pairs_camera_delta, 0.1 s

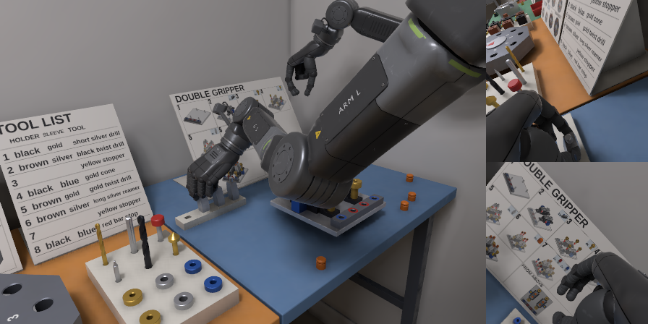R 163 -200 991, 5 93 36, -80 -18 57, 20, tips 15 29 124, 24 64 126, 6 65 125, -10 41 66, -21 39 59. L -99 77 840, -16 80 58, 77 -26 58, 6, tips 15 -32 124, 15 -61 125, 6 -44 71, -10 -40 63, -21 -39 57. Base. Camera 425, -4 -93 -36

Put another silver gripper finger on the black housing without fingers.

R: position x=+0 y=+0 z=+0 grip=+1 thumb thumb_x=+0 thumb_y=+0 thumb_z=+0 middle middle_x=+0 middle_y=-1 middle_z=+0 ring ring_x=+0 ring_y=+0 ring_z=-1 little little_x=+0 little_y=+0 little_z=+0 | L: position x=+0 y=+0 z=+0 grip=-6 thumb thumb_x=+2 thumb_y=-20 thumb_z=-7 index index_x=+3 index_y=+18 index_z=-7 middle middle_x=+0 middle_y=+0 middle_z=-4 ring ring_x=+0 ring_y=+0 ring_z=-4 little little_x=+0 little_y=+0 little_z=-2 | base forward=+0 left=+0 turn_left=+0.0
